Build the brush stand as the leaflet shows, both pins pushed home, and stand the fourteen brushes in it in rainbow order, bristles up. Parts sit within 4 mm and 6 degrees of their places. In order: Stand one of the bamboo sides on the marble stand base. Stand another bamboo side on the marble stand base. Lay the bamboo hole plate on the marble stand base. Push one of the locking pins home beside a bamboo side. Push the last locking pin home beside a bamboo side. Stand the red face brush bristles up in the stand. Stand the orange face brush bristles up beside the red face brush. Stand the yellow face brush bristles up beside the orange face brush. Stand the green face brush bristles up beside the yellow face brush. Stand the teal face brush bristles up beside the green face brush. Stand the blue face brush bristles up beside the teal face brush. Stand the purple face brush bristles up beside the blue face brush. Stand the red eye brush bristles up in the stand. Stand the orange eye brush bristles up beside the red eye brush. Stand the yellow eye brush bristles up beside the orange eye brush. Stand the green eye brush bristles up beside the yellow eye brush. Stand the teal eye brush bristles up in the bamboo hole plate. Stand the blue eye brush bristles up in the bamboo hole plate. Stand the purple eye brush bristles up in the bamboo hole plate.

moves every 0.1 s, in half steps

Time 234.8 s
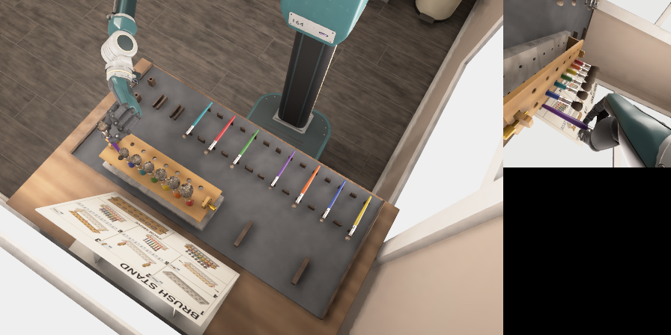C568 R426723360446526420582495443001t516536624i516559625m507544566r490541559l479541553e441699492

hold
hold
hold
hold
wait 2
R506496498
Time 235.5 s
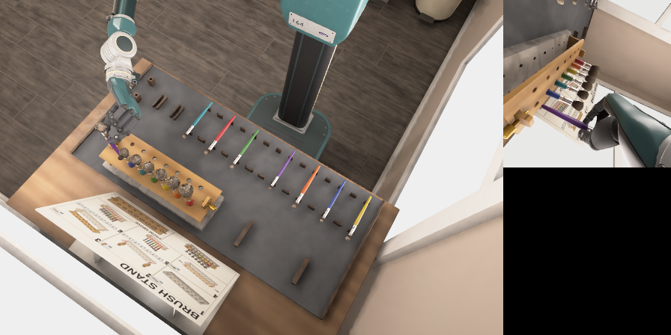C568 R426723360446526420582495443001t515536625i516559625m507544566r490541559l479541553e441699492

hold
hold
R504502501501500504500
R504506501
R504508501499500504500
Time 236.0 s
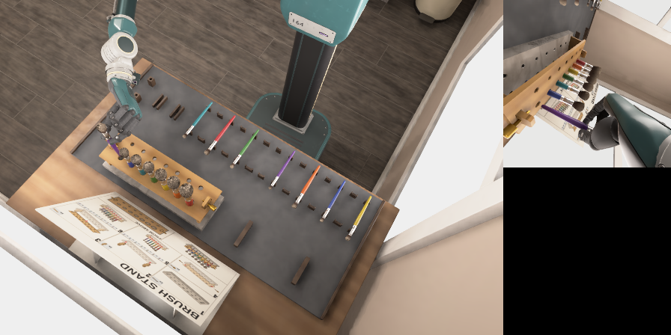C568 R426724360446526420582497443001t515536625i516559625m507544566r490541559l479541553e441699492

R504510499
R504512499500500500500
R504508499
R504506501
hold
